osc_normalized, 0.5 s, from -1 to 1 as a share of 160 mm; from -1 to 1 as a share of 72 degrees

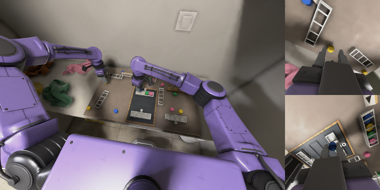R 486 87 88, 0 -1 -100, 93 -36 0, 26. L 543 359 74, 0 0 -100, -95 -32 1, 42. Base. Head 9 59. Camera 117 12 628, 51 8 -86, 15 -99 0

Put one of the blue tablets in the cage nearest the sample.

[0.010, 0.048, -0.031, 0.000, 0.000, 0.000, 0.51, 0.005, 0.045, -0.025, 0.000, 0.000, 0.000, 0.11, 0.000, 0.000, 0.000, 0.000, 0.000]
